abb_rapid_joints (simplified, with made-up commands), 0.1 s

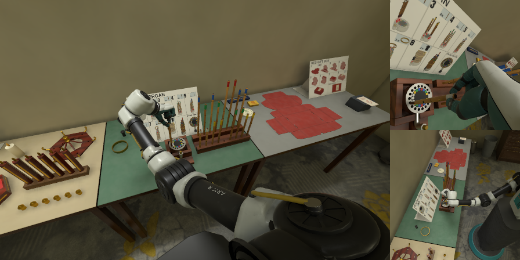R joints 49 -11 55 -48 -90 46, 615 -239 252, -17 -21 -96, 65 -76 5, 0, tips 16 36 124, 17 57 125, 7 45 63, -11 43 56, -22 42 51. Torso joints 456. Base. Head -32 44. Camera 63 -46 762, 61 -38 -70, -53 -85 0
MoveAbsJ [48.5,-11.2,55.4,-48.1,-90.3,45.6], v10, fine, tool0;
g_MoveTo 0.0;
Set_thumb [15.6,36.2,123.8];
Set_index [16.7,57.5,125.4];
Set_middle [6.8,44.8,62.9];
Set_ring [-10.6,42.7,56.0];
Set_little [-22.1,42.0,50.7];
Set_torso [456.0];
Set_base [0.0,0.0,0.0];
Set_head [-32.0,44.1];

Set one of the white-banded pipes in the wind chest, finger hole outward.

MoveAbsJ [48.8,-11.1,55.0,-47.9,-90.1,45.7], v20, fine, tool0;
g_MoveTo 0.2;
Set_thumb [17.0,44.4,121.2];
Set_index [17.8,48.8,122.5];
Set_middle [6.8,44.2,63.5];
Set_ring [-10.8,43.0,56.0];
Set_little [-21.7,42.0,50.6];
Set_base [0.1,-0.1,0.0];
